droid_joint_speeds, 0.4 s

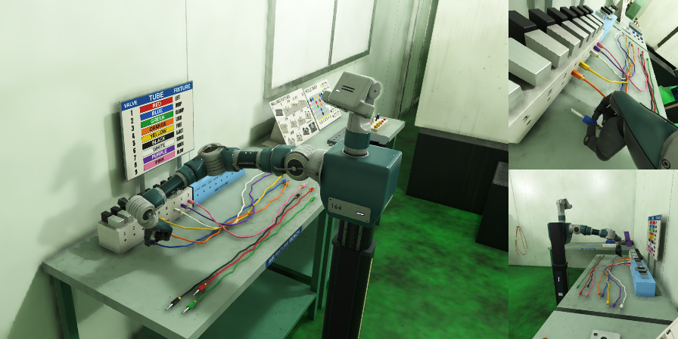R joints 1 80 -14 77 -108 106 -7, 290 -617 44, 8 -12 -99, -100 3 -8, 2, tips 19 34 106, 18 57 109, 6 45 63, -11 43 56, -22 42 51. Torso joints 748. Base. Camera 1305 349 979, -79 -44 -42, -50 86 4

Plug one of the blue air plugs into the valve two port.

[0.14, -0.03, -0.10, -0.21, -0.23, -0.07, -0.26, 1.00, 0.000, 0.000, 0.000, 0.000, 0.000, 0.000, 0.000, 0.000, 0.000, 0.000, 0.000, 0.000, 0.000, 0.000, 0.000, 0.000, 0.000, 0.000, 0.000]
